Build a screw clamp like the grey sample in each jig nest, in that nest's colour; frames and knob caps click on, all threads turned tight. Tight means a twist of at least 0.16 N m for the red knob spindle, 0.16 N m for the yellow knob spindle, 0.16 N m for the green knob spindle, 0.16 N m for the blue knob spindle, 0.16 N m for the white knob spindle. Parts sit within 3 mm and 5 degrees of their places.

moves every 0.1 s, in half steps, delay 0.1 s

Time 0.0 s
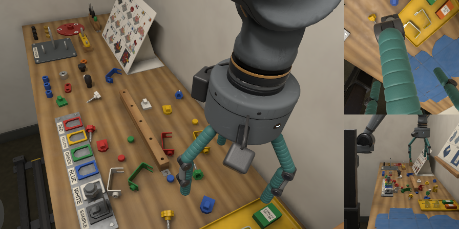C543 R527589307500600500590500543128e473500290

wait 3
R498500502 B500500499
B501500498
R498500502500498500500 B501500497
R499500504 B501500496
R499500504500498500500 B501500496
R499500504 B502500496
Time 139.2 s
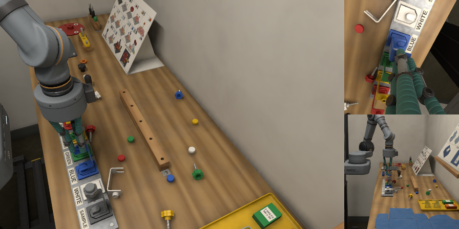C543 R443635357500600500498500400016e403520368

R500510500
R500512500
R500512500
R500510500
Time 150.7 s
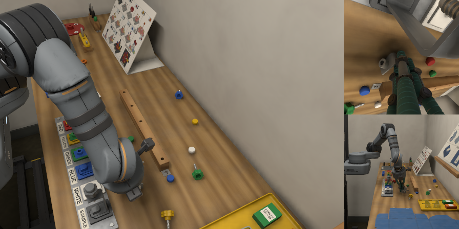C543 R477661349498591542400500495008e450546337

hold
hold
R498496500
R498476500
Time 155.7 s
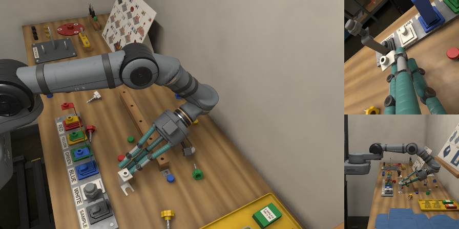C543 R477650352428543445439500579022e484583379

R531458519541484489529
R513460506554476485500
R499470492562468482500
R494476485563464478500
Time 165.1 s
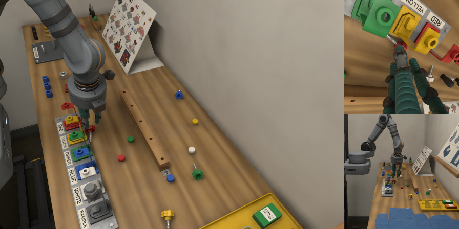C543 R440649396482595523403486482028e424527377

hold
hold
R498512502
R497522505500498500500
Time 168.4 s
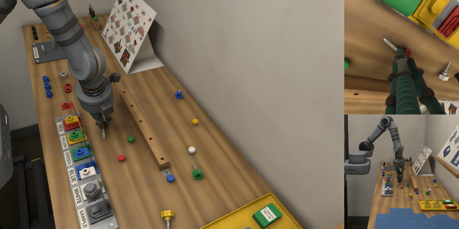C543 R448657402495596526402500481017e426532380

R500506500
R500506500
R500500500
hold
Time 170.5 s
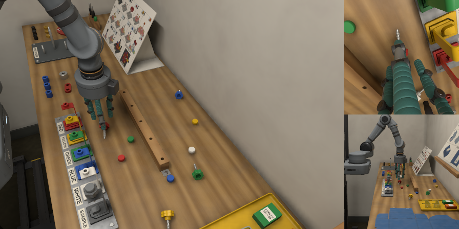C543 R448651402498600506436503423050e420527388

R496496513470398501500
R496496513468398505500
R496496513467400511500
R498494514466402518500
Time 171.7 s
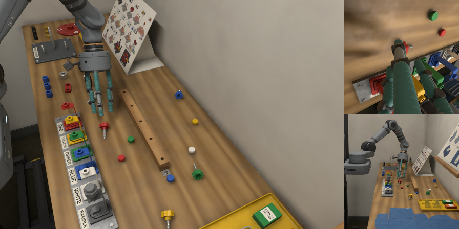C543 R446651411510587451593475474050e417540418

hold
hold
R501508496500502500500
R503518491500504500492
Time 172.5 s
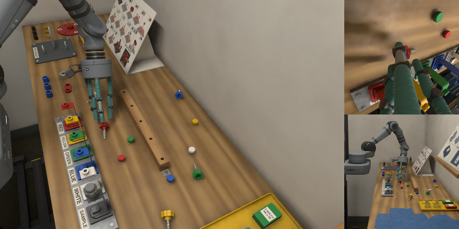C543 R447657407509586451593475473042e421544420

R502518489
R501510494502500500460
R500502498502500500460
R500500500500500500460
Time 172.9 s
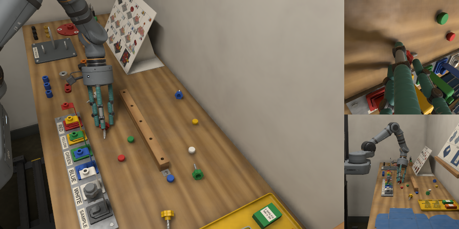C543 R447661405509587451593475472040e422545419

R500500502500500500463
hold
hold
hold
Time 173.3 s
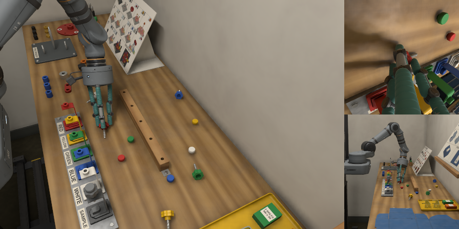C543 R447660406509587451593475472032e422545420

hold
R500498500
R500480500500504498500
R498458498501512492500
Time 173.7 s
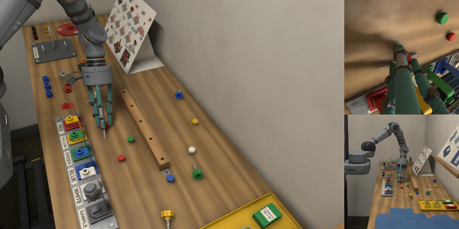C543 R447660406509587451593475472031e422545419

R494438499502532475500
R488426498504552461500
R480424499506564448500
R476430500507572442500
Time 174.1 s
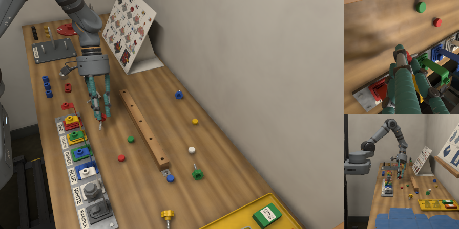C543 R445646406513586451574458447031e411534413

R474438500511576440500
R472446502514576437500
R470452501516574437500
R468454501520574436500
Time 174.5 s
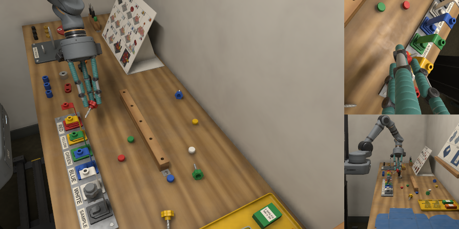C543 R440634406522583449520445419031e401530410

R466458501522574436500
R466462501524574435500
R464466502528572433500e440498489
R460470500530570434500e440500489
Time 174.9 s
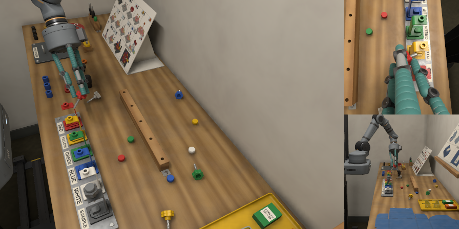C543 R433625406533578447451466420031e389527407

R456472501534568434500e442500489
R456476503534564436500
R454490501528552449500
R456506501521538464500
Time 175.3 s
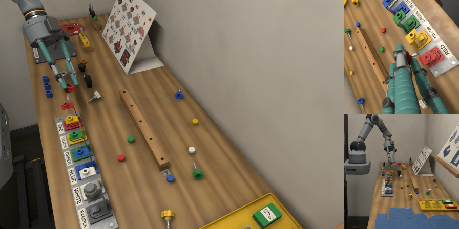C543 R424619406543573447413518454031e376527404

R472518500511520480500
R490524502503506495500
R500518500
hold
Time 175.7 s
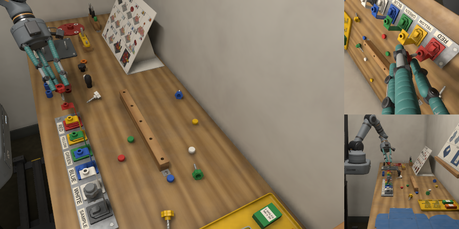C543 R418622407546570446411536472031e371529406

R500500500
hold
hold
hold
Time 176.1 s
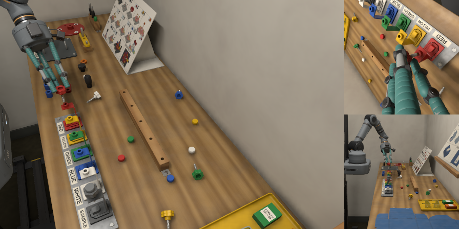C543 R418623407545571446411536472031e372529407

R500502500500500498507
R500506498503500495500
R498510498505500495500
R498512500
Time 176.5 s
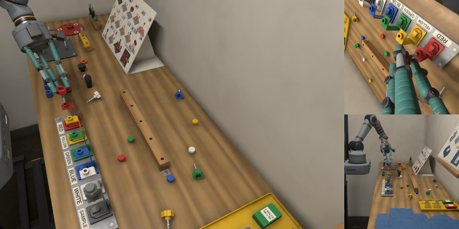C543 R418623407546570446411537472032e371529407

R500512500502500498500
R502510500
R500508500e508498509
R500506500e507498507
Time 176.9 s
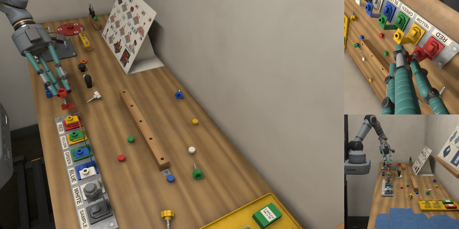C543 R418626406548570447412540473032e371530408

R502506502
R500500500
hold
hold
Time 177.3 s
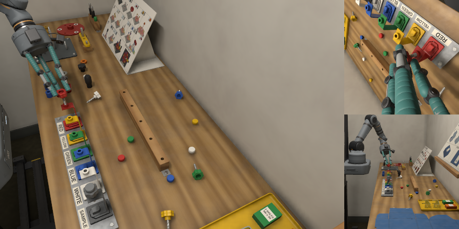C543 R418626406548570447412540473032e371530408

hold
hold
hold
R500500502500500500511
hold
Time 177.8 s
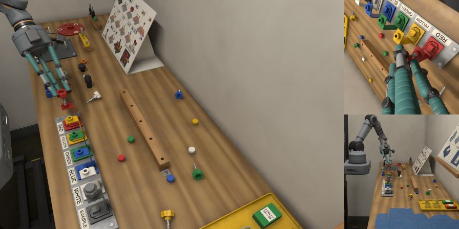C543 R418626406548570447412540473032e371530408

hold
hold
R498496502500500502500
R490484512501498504500
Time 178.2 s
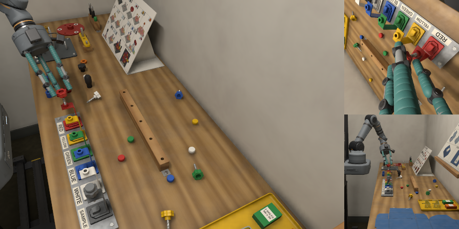C543 R418626407548570447412540473043e371530408

R486474516506494511507
R489476510513486528500
R500484498519478544500
R507490493526472550500
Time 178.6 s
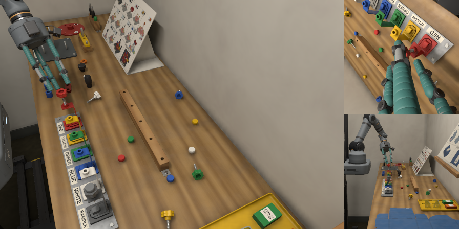C543 R415621409540580456409528468050e372522397

R507492493528468550500
R507492493530466546500
R507494493531466542500
R509494491530470538500
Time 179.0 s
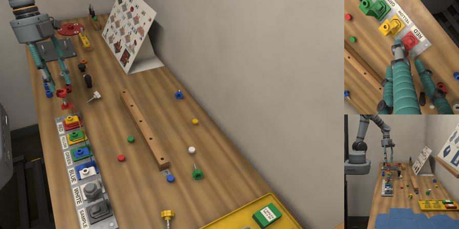C543 R417620408519596479412507453050e374517382

R511498492527476528500
R509504494517484516500
R503508495
R500506498500498502500
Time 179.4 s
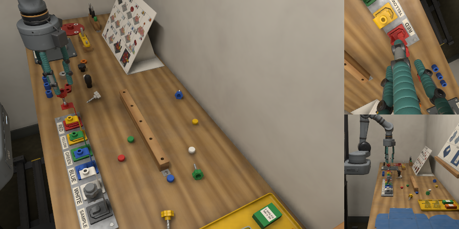C543 R419620406500600500421501438050e378516375

hold
hold
hold
R498508498500460500500
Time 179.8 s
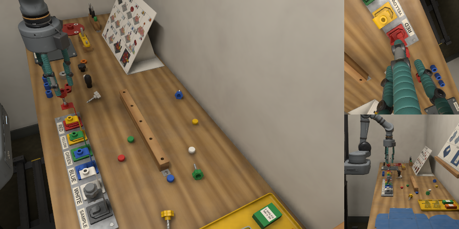C543 R419620406500600500422500438050e378516375

R498516498500422500492
R500524498500408500500e508500513
R500528500500406500500e509500519
R498520500500406500500e508500511
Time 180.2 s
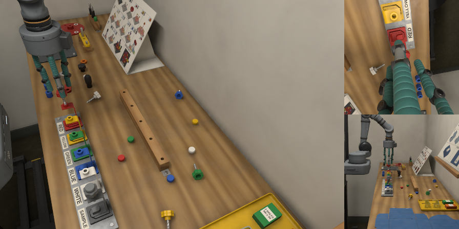C543 R419623405500600500457500410046e379516377

R500510500500406498500e501502504
R502504500500406500500e498502502
R500500500500406500500
R500498500500406500500
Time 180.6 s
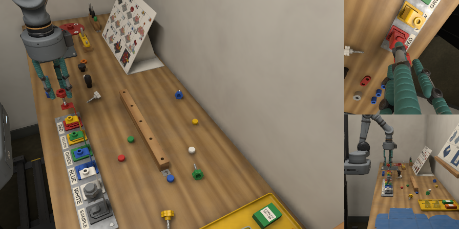C543 R419626405500600500534500406042e380516378

R500500500500408500500
R500500500500408500500
R500500500500406500500e500500502
R500500500500406500500
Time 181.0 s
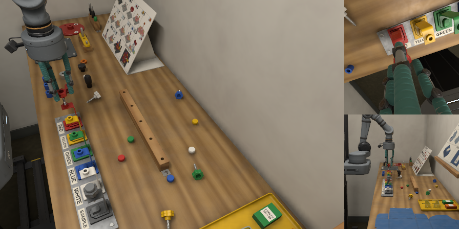C543 R419626405500600500587500450042e381516378

R498500500500414500485
R500500500500444500500e497502505
hold
R498500498
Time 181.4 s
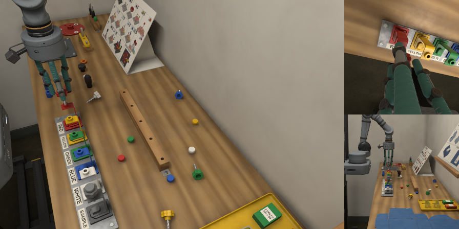C543 R419626406500600500600500497039e380516378

hold
hold
R502500500498506500495
R500500500498538500500
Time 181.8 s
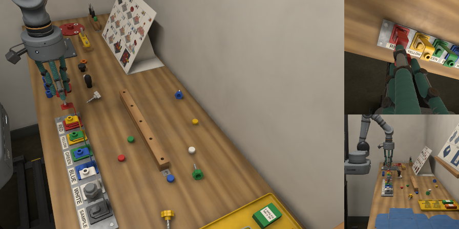C543 R419626405500600500600500498031e380516378

R500500500500576500500
R500502498500600498500
R500502498500606500500
R500500500500610500500
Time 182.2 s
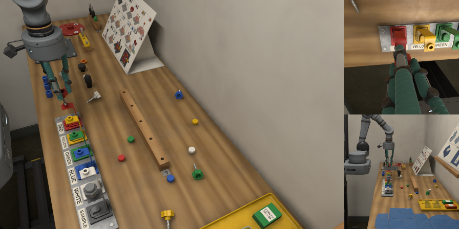C543 R419626406500600500588500452030e380516379

R500502500498612500500
R500502500498610500500
R500500498500612500500
R500500498500612500500
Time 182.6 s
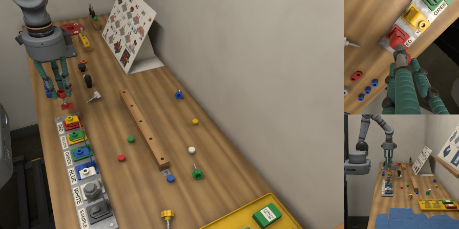C543 R419626406500600500514500401030e380517379

R500502500500610500500
R500502500498610500500
R500502500498612500500
R500500500500612500500
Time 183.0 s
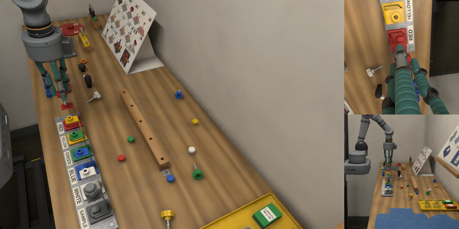C543 R419627405500600500437500422030e380517379

R500500500500612500500
R500500500500612500500
R500500500500610500500
R500500500500610500500
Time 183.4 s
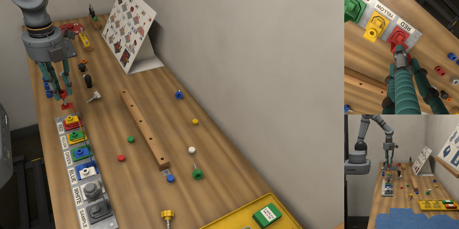C543 R419627405500600500401500485030e380517379

R500500500500610500500
R498500500500606500500
R500500500500592500510
R500500500500558500500
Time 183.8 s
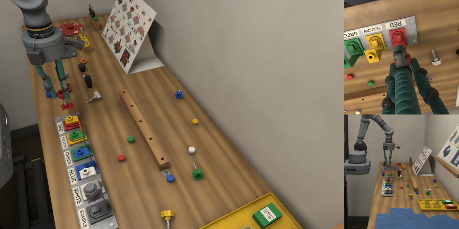C543 R419627405500600500426500568031e379517379

R500500500500524500500
hold
hold
R500500500500456500500
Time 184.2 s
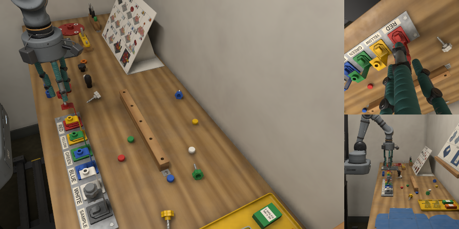C543 R419627405500600500440500580041e379517379

R500500500500414500500
R500500500500392500500e498504500
R500500500500384500500
R498500500500380500500
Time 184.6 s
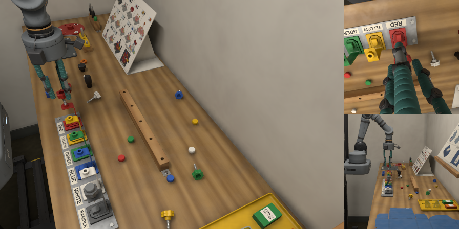C543 R419627405500600500408500540041e379517379

R500500500498378500500
R502502500500380500500
R500500500500380500500
R498500500500378500500
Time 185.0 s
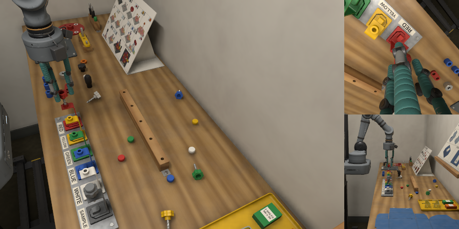C543 R419627405500600500417500444041e380517379

R500500500500380500500
R502500500500382500500
R500500500500380502500
R500500500500378502500
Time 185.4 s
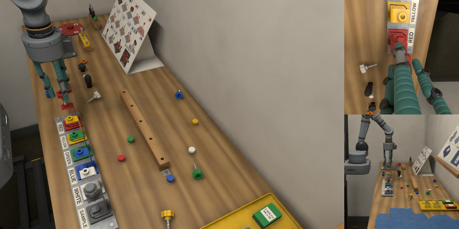C543 R419627406501600500481500402041e380517379

R500500500500380500500e498502502
R500500500500382500500
R498500498500380500500
R502500500500380500500
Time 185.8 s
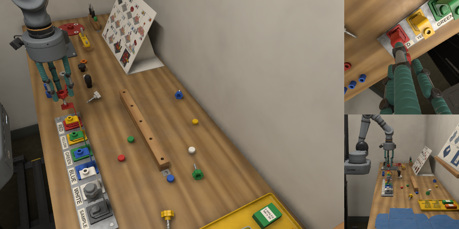C543 R418627405500600500573500432041e380516379

R502500500498380500500
R500500500498380500500
R498500500500382500500
R500500500500388500500e496502501
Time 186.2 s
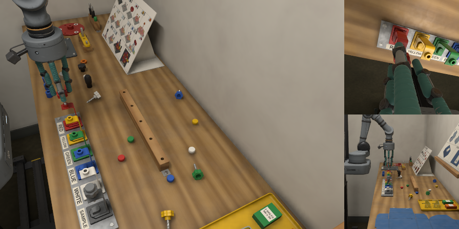C543 R419627405500600500600500504041e381516379

R500500500500400500487
R498500500500440500500
R500500500500480500500
hold
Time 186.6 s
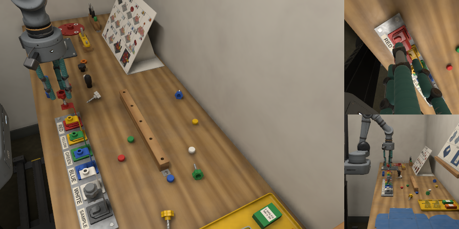C543 R418627405500600500575500566037e381516379

R500500500500500500500
hold
R500500500500508500495
R500500500500542500500
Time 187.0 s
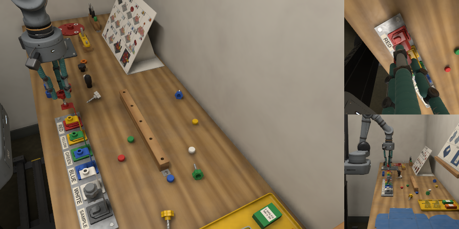C543 R419627406500600500574500567031e381516379

R500500500500582500500
R500502500500606500500
R500502500500614500500
R500502500500618500500
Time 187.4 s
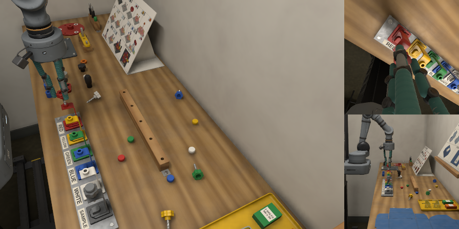C543 R419627405500600500598500521031e381516379

R500500500500620500500
R500500500500620500500
R500500500500620500500
R500500500500620500500
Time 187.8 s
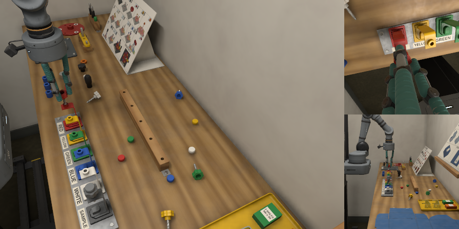C543 R419627406500600500571500429031e381517379

R500500500500620500500
R500500498500620500500
R500500500500620500500
R500500500500620500500
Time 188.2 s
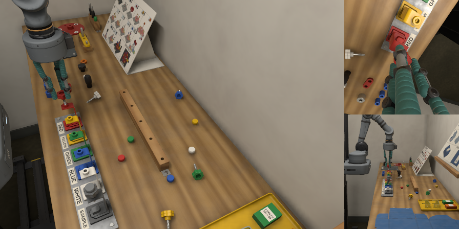C543 R419628405500600500500500400031e381517380

R500500500500620500500
R500500500500620498500
R498500500500618498500
R500500500500620500500
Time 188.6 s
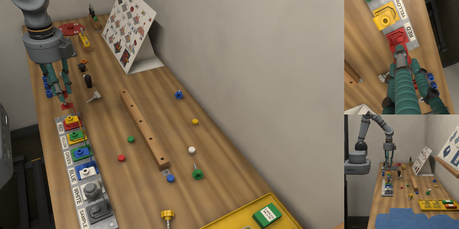C543 R419628405500600500422500437031e380517380

R500500500500622500500
R500500500500620500500
R500500500500618500500
R500500500500612500500
